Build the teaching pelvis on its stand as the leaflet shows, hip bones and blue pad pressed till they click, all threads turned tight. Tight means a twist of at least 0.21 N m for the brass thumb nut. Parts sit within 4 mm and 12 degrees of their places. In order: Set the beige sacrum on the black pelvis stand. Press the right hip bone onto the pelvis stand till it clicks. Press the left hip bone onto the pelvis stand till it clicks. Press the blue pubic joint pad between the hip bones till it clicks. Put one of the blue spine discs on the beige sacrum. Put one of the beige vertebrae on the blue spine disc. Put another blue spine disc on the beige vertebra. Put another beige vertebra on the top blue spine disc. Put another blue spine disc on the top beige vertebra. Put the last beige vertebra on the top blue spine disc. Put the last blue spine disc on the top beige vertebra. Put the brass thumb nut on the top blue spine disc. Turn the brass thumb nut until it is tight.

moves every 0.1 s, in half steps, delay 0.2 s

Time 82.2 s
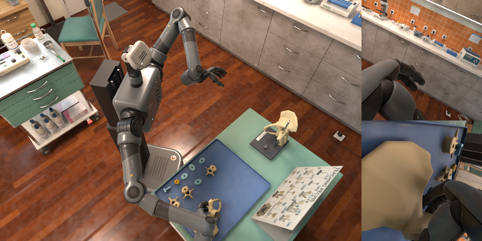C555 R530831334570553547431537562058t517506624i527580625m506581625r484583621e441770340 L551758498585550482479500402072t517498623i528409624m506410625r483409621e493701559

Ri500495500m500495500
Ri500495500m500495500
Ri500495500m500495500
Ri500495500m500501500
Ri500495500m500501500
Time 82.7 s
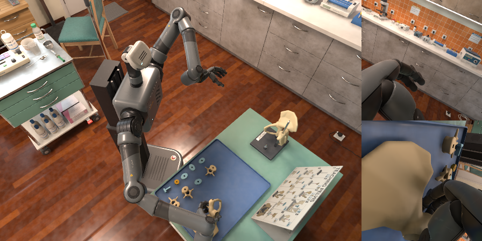C555 R530831334570553547431537562052t517504624i526572625m506574625r484585621e441770340 L551758498585550482479500402072t517498623i528409624m506410625r483409621e493701559

Rt499500500i500495500
Ri500495500
Rt500508500i500497499m500497499r500499500
Rt501524499i499490497m500493498r500497500
Rt502538494i499483494m500490497r500495500
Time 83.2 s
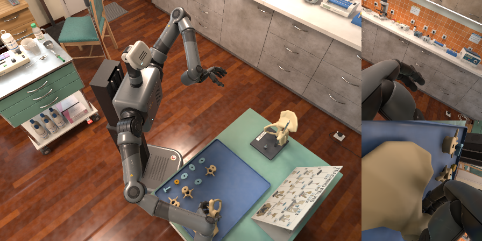C555 R530831334570553547431536562051t517504624i525566625m506575625r484584621e441770340 L551758498585550482479500402072t517498623i528409624m506410625r483409621e493701559

Rt503539493i498480493m500489497r500495500
Rt504539492i498478492m500486496r500494499
Ri498477492m500485496
hold
Rt504539491m500487496
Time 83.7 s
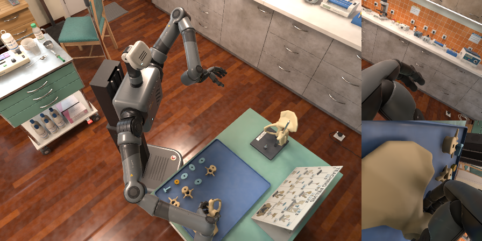C555 R530831334570553547431537562045t516508624i525566625m506573624r484581621e441770340 L551758498585550482479500402072t517498623i528409624m506410625r483409621e493701559

R500496500
R500476500e499472490
R499452498e496446483
R497436500500498497500t502536493i498479493m500488497r500496500e489436483
R497434500499496493500t502539491i498477491m500487496e487446487
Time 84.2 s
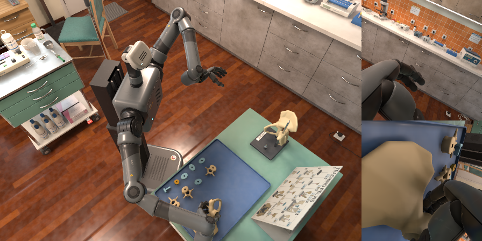C555 R530828334570553547431537562044t518508624i525566625m506572624r484580620e441764338 L551758498585550482479500402072t517498623i528409624m506410625r483409621e493701559

R497448500495492481500r500496500e477458491
R497466500491488468500
R497478500489486459500
R497486500490484456500
R493488504490484456500 L498498501
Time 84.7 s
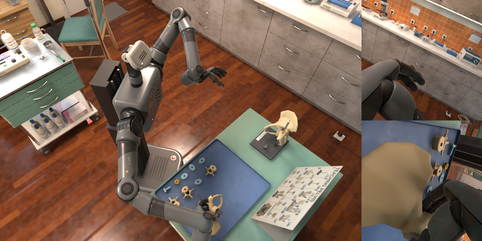C555 R530814334576542550435551556044t518508624i525566625m506572625r484580621e433754336 L551758498585550482479500402072t517498623i528409624m506410625r483409621e493701559

R489486509490484456500
R486486514488484458500
R483488517488484458500
R481488521490484456500
R479488525490484456500e458500506
